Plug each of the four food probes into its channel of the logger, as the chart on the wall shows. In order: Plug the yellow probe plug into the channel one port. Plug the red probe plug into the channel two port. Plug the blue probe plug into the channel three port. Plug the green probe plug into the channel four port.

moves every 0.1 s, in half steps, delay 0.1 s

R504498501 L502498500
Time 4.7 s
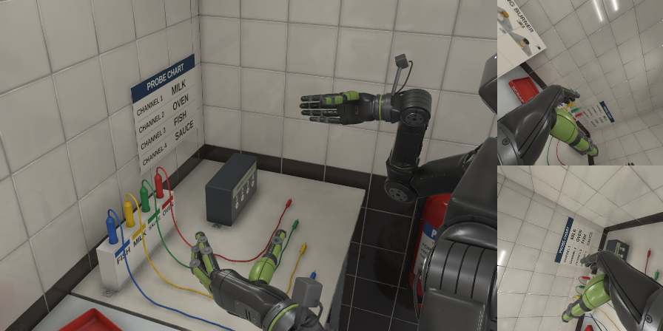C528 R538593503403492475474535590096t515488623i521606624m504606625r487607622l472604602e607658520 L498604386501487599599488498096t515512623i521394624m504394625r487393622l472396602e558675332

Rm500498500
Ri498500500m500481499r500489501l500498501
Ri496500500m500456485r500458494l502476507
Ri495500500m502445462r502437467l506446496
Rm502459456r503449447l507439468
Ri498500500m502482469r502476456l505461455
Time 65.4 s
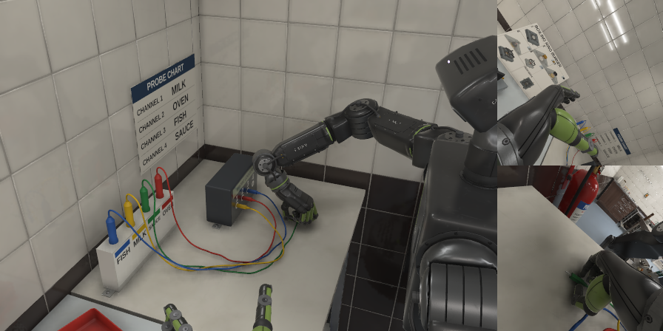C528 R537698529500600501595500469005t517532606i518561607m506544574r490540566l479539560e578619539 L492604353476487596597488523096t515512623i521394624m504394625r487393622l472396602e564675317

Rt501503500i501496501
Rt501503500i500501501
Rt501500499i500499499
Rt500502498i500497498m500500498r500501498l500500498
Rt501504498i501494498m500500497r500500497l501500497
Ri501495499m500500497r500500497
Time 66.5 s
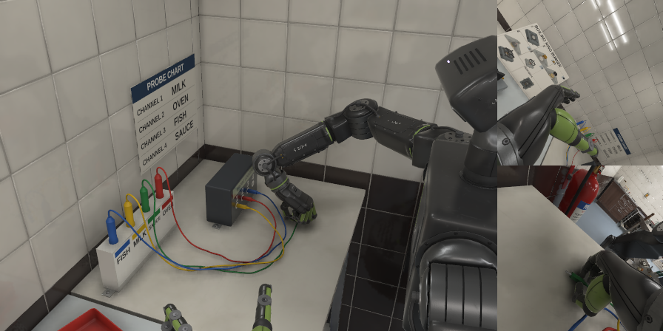C528 R537698529500600501595500469001t518535605i519557606m506544569r490540560l479540555e578619539 L492604353476487596597488523096t515512623i521394624m504394625r487393622l472396602e564675317

R500500500t502520488i503482489m500500497r500501498l500501498
R500494502t502519490i503483490m500500497
R502490502498498500500t502516492i502484491m500501498r499501499l500501499
R502480502498496502500t503516491i503483489l500501499
R500472502499492504500t504517490r500501499
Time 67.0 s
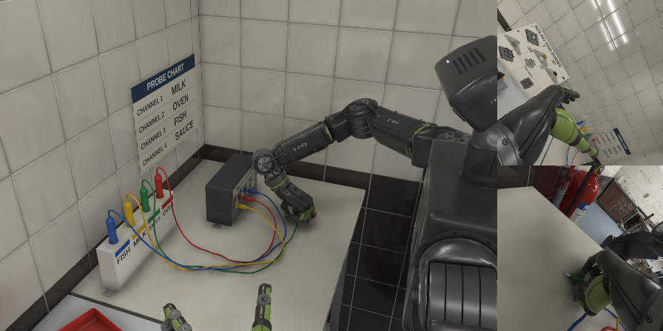C528 R537697530500600500595500469000t516536605i519557608m506544564r490541558l479541552e578619539 L492604354476487596597488523096t515512623i521394624m504394625r487393622l472396602e564675317

R499466506499486506500t504518489i504482487r500501499
R500466510497480507500
R500470512494476511500
R497476514494472511500t504519488i505481486m500500499r500501499
R497480518493470513500
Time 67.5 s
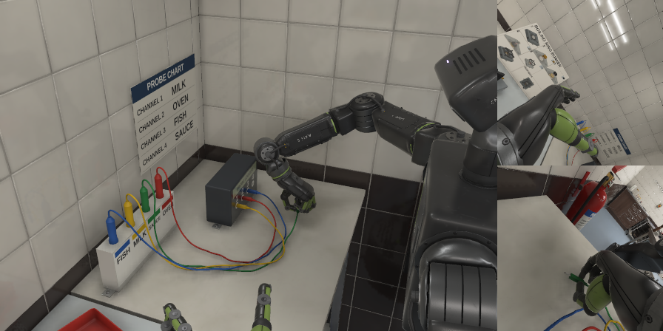C528 R536690531495600498598505481000t517536605i519557608m506545564r490542557l478542552e582615541 L492604353476487596597488523096t515512623i521394624m504394625r487393622l472396602e564675317

R496484520493468513500
R496486520493466513500
R494488519493466515500
R496488520493468515500
R496488520493468513500
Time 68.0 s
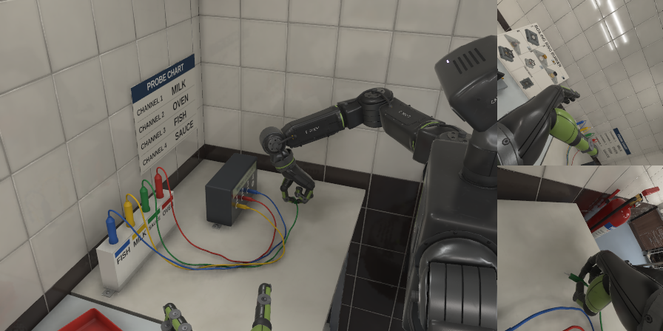C528 R534685536484598487597518513000t517536605i519556608m506545563r490543556l478542552e587612543 L492604354476487596597488523096t515512623i521394624m504394625r487393622l472396602e564675317

R494488521493466513500
R494490521495466515500
R494492521495466515500
R496496522493466513500
R494500523493466513500
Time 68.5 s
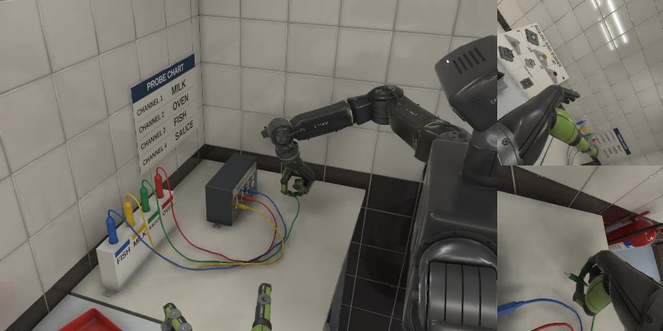C528 R532683542477594475585532541000t517536605i519556608m506545563r490543556l478542552e594611544 L492604354476487596597488523096t515512623i521394624m504394625r487393622l472396602e564675317

R494502523493468515500
R494504523493466515500
R494504523493466515500
R494504523493466513500t504519489i505481485l500500499
R494502523493468513500
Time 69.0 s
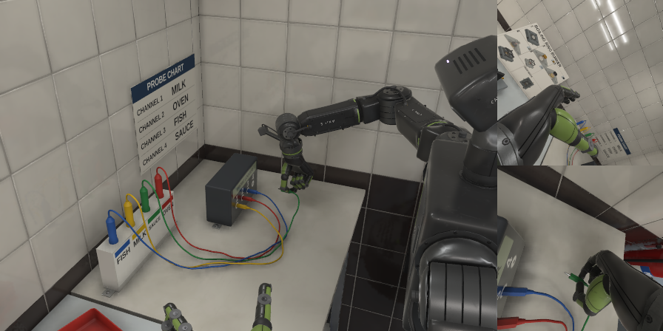C528 R530684548475589461563546563000t517536605i519556608m506545563r490543556l478542552e600612545 L492604354476487596597488523096t515512623i521394624m504394625r487393622l472396602e564675317

R490502522493470513500
R486502520495472513500
R480502519496478509500
R474502517497484507500e480498498
R469502514497488506500e470496496
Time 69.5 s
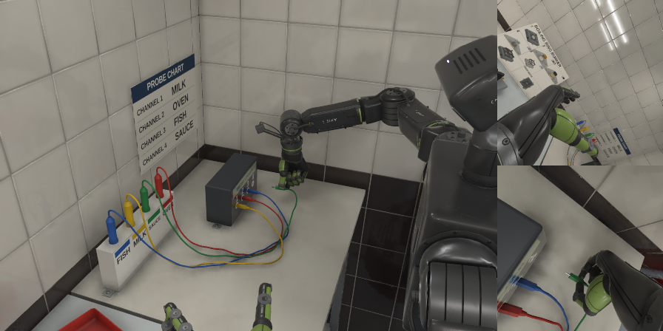C528 R526685553477584450539555574000t517536606i519556608m506545563r490543556l478542551e601613545 L492604354476487596597488523096t515512623i521394624m504394625r487393622l472396602e564675317

R469500512499492504500
R472500509500494502500
R476500508500496502500
R485500505500496502500
R491498504
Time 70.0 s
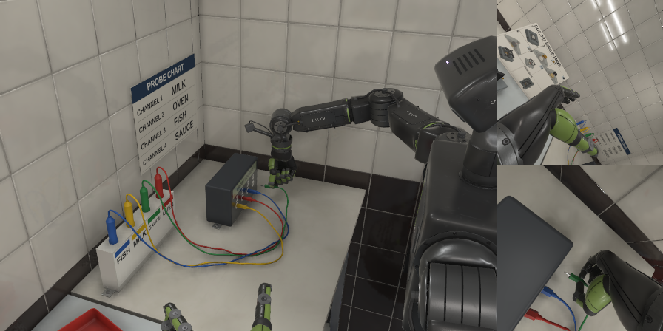C528 R518685557479582447531557576000t517536606i519556608m506545563r490543556l478542551e593613544 L492604354475487596597488523096t515512623i521394624m504394625r487393622l472396602e564675317

hold
R500498500
hold
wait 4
R500496498i505480484
R491494502
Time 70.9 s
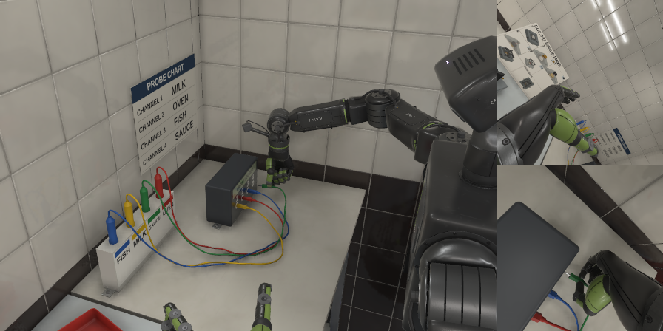C528 R517685557479582447530557576000t517536606i519556608m506545563r490543556l478542551e592614544 L492604354476487596597488523096t515512623i521394624m504394625r487393622l472396602e564675317

R483492505
R483494505
R487496504
R491498502
R493498503
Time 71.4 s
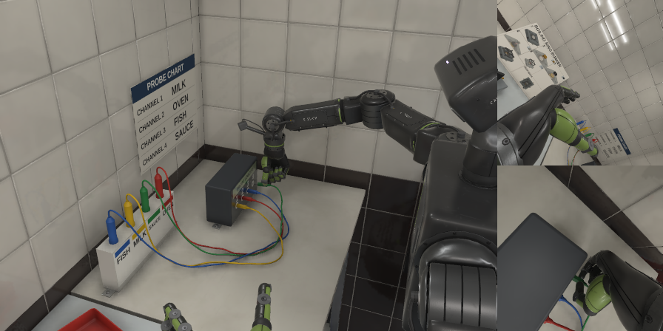C528 R513684559479582447530557576000t517536606i519556608m506545563r490543556l478542551e588614543 L492604354475487596597488523096t515512623i521394624m504394625r487393622l472396602e564675317

R496498501
hold
hold
hold
hold
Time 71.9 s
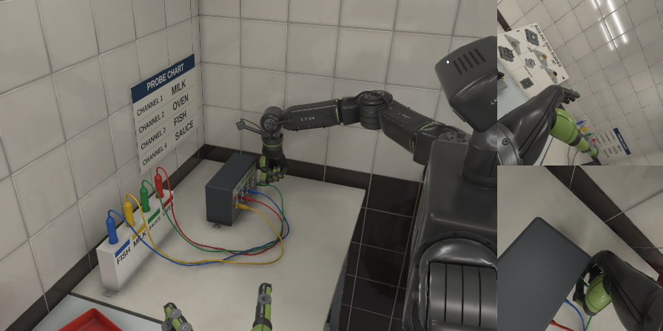C528 R512684559479582447530557576000t517536606i519556608m506545563r490543556l478542551e586614542 L492604354476487596597488523096t515512623i521394624m504394625r487393622l472396602e564675317

R498500498503504505500t503519490
R496500497504508509500
R496500497504510511500
R494500497504508511500
R488500498
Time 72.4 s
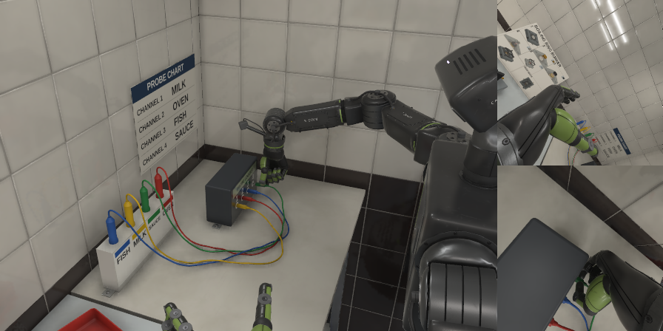C528 R511685559474582449531557576000t517536606i519556608m506545563r490543556l478542551e589614543 L492604354476487596597488523096t515512623i521394624m504394625r487393622l472396602e564675317

R484498501501502504500
R481496503
R481494503
R479494502
R479494502
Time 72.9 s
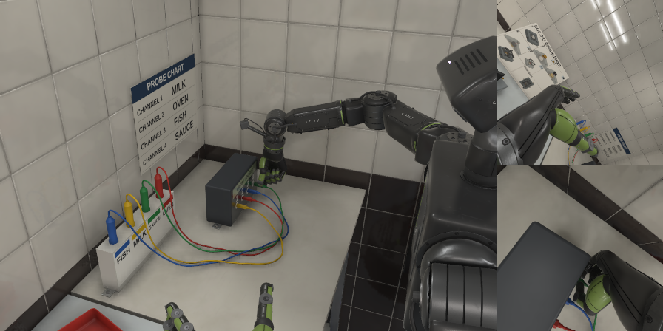C528 R510685559468581451531557576000t516536606i518557608m506545563r490543556l478542551e589615543 L493604354476487596597488523096t515512623i521394624m504394625r487393622l472396602e564675317

R479496502
R481496503
R485498501
hold
R486496499
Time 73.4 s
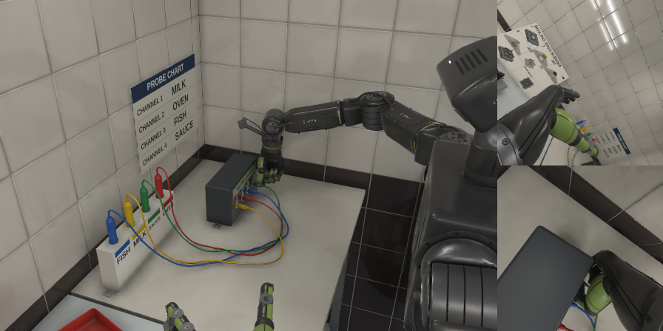C528 R508685560468582452531557576000t515536606i518557608m506545563r490543556l478542551e587615542 L493604353476487596597488523096t515512623i521394624m504394625r487393622l472396602e564675317

hold
R488496500
R496496497
R505498497
R507498497
Rt504514493i504484488
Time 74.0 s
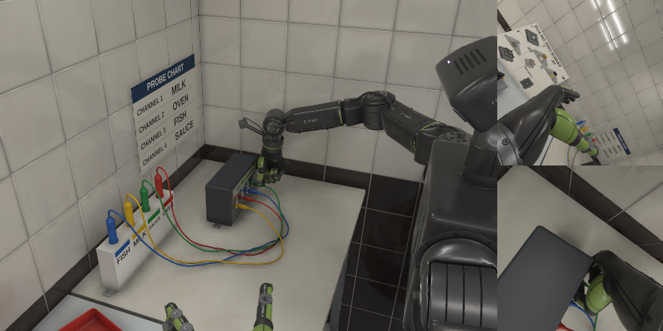C528 R508685560468581452531557576000t515536606i519557608m506545563r490543556l478542551e588615543 L492604354475487596597488523096t515512623i521394624m504394625r487393622l472396602e564675317

R502498498t501505498i501494497
R500498498t500499500i500501500
Rt500497501i500503500
Rt500499500i500501500
R506492501t500498501i500502500
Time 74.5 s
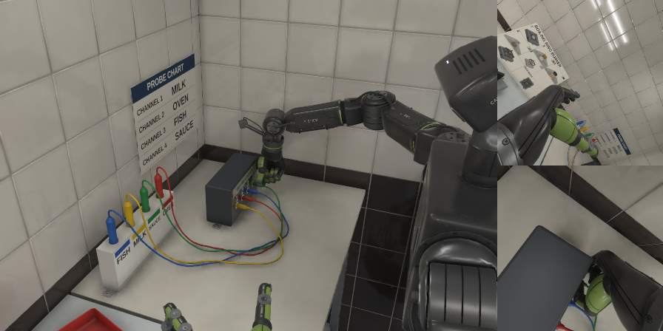C528 R508685560468581451530557576001t516535606i518557608m506545563r490543556l478542551e588615543 L492604354475487596597488523096t515512623i521394624m504394625r487393622l472396602e564675317

R511480504t500492501i499509500m500499502r500499502l500499501
R524460505500500498500t501491501i499510500m500499506r500497503l500499504
R534444502498498498500t501494500i499507500m500498507r500498506l500499503
R542430492498496498500t501499499m500499507r500500504l501499505
R548422481497496495500m500500505r500500503
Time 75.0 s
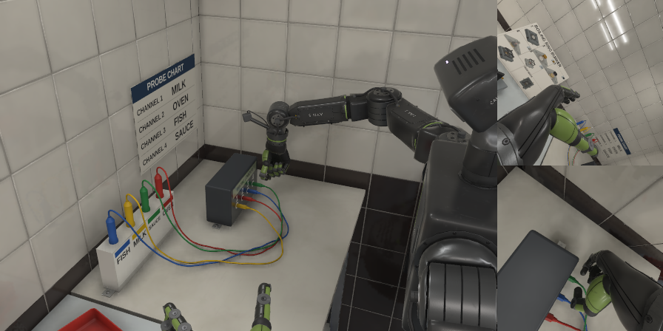C528 R513678561469582451531557576015t516526608i518568608m506543568r490541559l478540554e593612544 L492604354476487596597488523096t515512623i521394624m504394625r487393622l472396602e564675317

R555430470498494491500m500501504r500500502l500500503
R560444465498492491500r500500502l500500502
R550464471498494491500r500500502
R535478478497496493500r500500502l501500501
R517490487r500500502l501500501
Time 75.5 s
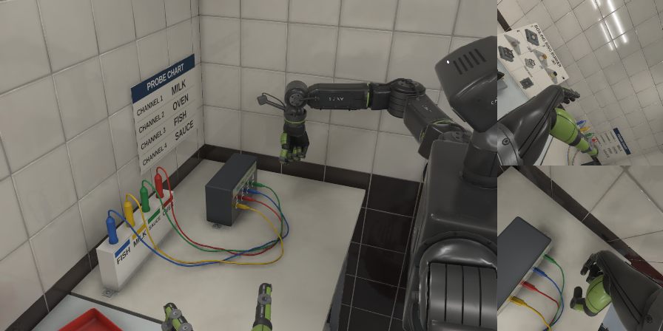C528 R527663553477582448530557577014t517526607i517568608m506544574r490541564l478540558e607608546 L492604354476487596597488523096t515512623i521394624m504394625r487393622l472396602e564675317

hold
R500500498498498500500r500499501l500499501
hold
hold
hold
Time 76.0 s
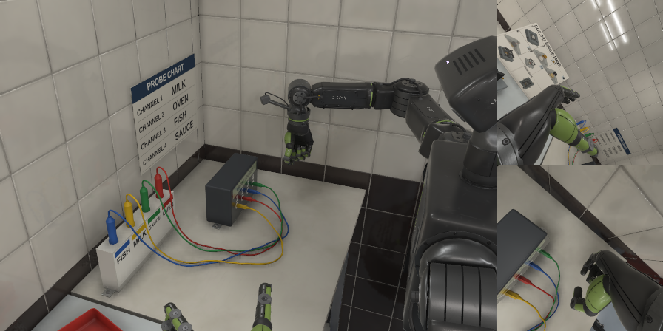C528 R530662552479582447530557576014t517527607i517568608m506544574r490540566l479539559e608607546 L492604354476487596597488523096t515512623i521394624m504394625r487393622l472396602e564675317

hold
hold
hold
hold
hold
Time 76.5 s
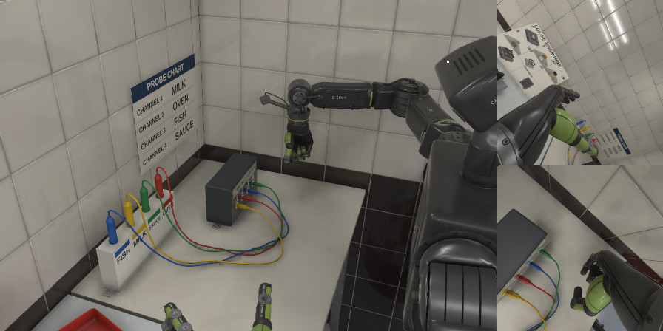C528 R530662552479582447530557576014t517527607i517568608m506544574r490540566l478539560e608607546 L492604354476487596597488523096t515512623i521394624m504394625r487393622l472396602e564675317

hold
hold
hold
hold
hold
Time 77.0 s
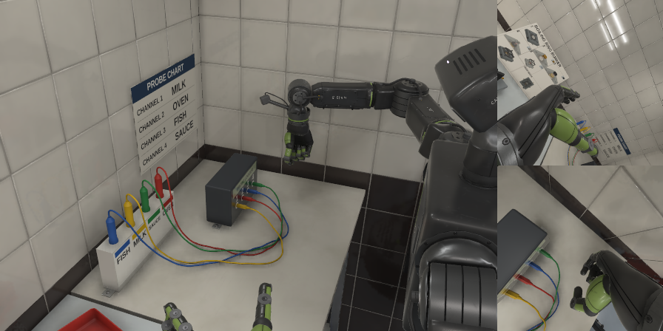C528 R530662552479582447530557576014t517527607i517568608m506544574r490540566l478539560e608607546 L492604354476487596597488523096t515512623i521394624m504394625r487393622l472396602e564675317

done
